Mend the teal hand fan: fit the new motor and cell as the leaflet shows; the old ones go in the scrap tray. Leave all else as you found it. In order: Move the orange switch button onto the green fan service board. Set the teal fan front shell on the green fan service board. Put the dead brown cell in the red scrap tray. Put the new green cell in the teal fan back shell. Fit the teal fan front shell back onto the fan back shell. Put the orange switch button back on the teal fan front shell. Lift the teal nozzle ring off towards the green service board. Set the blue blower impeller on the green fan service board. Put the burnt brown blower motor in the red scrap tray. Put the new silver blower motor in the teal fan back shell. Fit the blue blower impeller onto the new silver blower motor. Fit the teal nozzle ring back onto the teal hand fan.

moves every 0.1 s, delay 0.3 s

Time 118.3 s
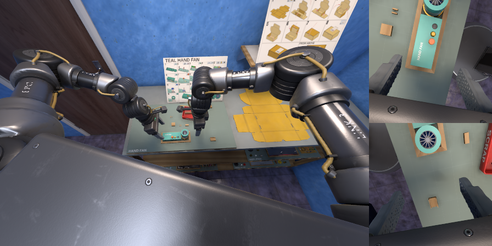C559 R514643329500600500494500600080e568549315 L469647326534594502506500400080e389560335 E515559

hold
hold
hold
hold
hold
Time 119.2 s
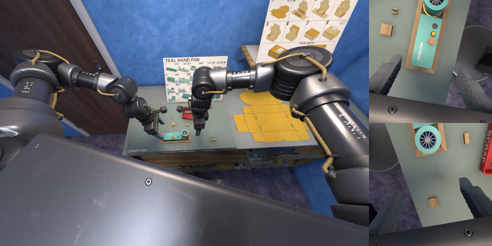C559 R514643329500600500494500600080e568550315 L470647326534594502506500400080e389561335 E515559

done
